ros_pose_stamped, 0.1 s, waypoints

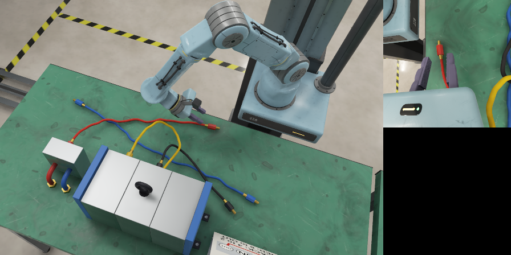R 337 -230 82, -9 79 -60, 99 11 -1, 33. Base. Camera 965 -98 1069, -51 -13 -85, -34 94 6
pose: {position: {x: 0.3366, y: -0.2296, z: 0.0819}, orientation: {x: -0.598, y: -0.665, z: -0.295, w: 0.336}}
gripper: {position: 0.0325}
base: {forward: 0.0000, left: 0.0000, turn_left: 0.000}

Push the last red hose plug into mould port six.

pose: {position: {x: 0.3333, y: -0.2202, z: 0.0719}, orientation: {x: -0.601, y: -0.661, z: -0.298, w: 0.335}}
base: {forward: 0.0000, left: 0.0003, turn_left: 0.000}
